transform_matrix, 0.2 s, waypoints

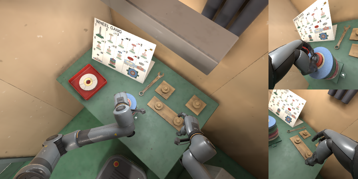R 564 -97 229, -7 23 -97, 96 28 -1, 48, tips 17 2 124, 27 90 125, 6 44 75, -13 40 67. L 518 208 185, 0 1 -100, -68 -73 0, 7, tips 18 -30 108, 25 -63 110, 6 -44 75, -13 -40 67. Base. Camera 351 18 1076, 28 20 -94, 53 -85 -2
right matrix: -0.270 0.960 -0.072 0.564 0.933 0.279 0.227 -0.097 0.238 -0.006 -0.971 0.229; gripper: 0.048; thumb: 0.017 0.002 0.124; index: 0.027 0.090 0.125; middle: 0.006 0.044 0.075; ring: -0.013 0.040 0.067
left matrix: 0.733 -0.680 -0.001 0.518 -0.680 -0.733 0.006 0.208 -0.005 -0.004 -1.000 0.185; gripper: 0.007; thumb: 0.018 -0.030 0.108; index: 0.025 -0.063 0.110; middle: 0.006 -0.044 0.075; ring: -0.013 -0.040 0.067
base: 0.000 0.000 0.000

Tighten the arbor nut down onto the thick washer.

right matrix: -0.270 0.960 -0.073 0.564 0.933 0.279 0.227 -0.098 0.238 -0.006 -0.971 0.228; index: 0.027 0.090 0.124; middle: 0.006 0.044 0.074
left matrix: 0.625 -0.781 0.000 0.519 -0.781 -0.625 0.006 0.207 -0.005 -0.004 -1.000 0.185; gripper: 0.003; thumb: 0.018 -0.031 0.107; index: 0.025 -0.058 0.108; middle: 0.006 -0.044 0.072; ring: -0.013 -0.040 0.064
